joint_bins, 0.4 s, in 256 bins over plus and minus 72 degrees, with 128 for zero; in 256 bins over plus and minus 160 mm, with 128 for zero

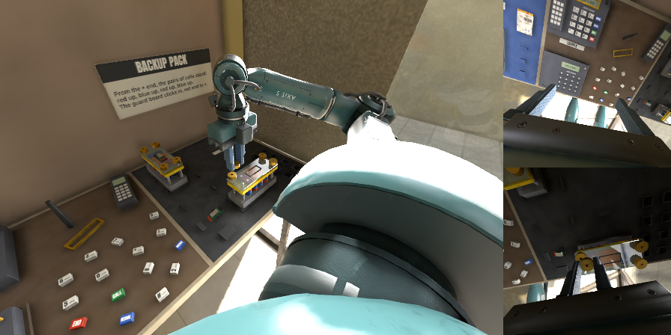R joints 61 79 -45 122 -87 107 -134, 353 -356 131, 1 -1 -100, -8 -100 0, 23. L joints 126 25 -103 82 -58 98 -124, 467 105 283, 0 0 -100, 0 -100 0, 110. Torso joints 260. Base. Head -53 39. Camera 81 -68 436, 47 -62 -63, -80 -61 0

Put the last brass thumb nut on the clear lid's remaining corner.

122 138 129 143 132 119 91 31 128 128 128 128 128 128 128 255 128 128 128 128 128 128
